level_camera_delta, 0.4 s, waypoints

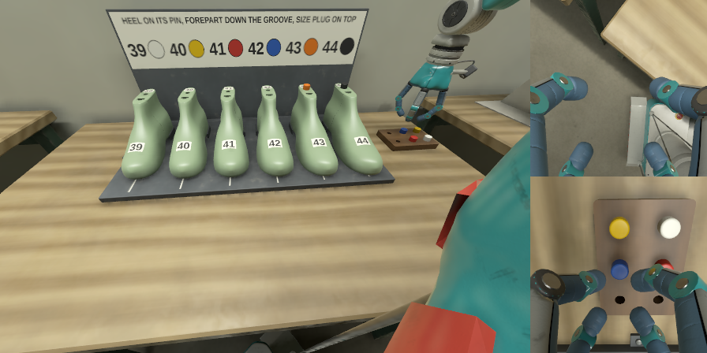R 406 237 507, 0 100 0, -64 0 -77, 31, tips 0 -22 123, 22 0 123, 0 22 123, -23 0 123. L -448 86 -58, -20 95 23, 4 -23 97, 65, tips 0 39 123, 39 0 123, 0 -39 123, -39 0 123. Base. Head -40 43. Camera 309, 0 68 73, 100 0 0

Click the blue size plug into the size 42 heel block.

R502519499500500500501t500500500i500500500m500500500r500500500 L500500500500500500499t500499500i500500500m500501500r500500500 B500500500 E500500
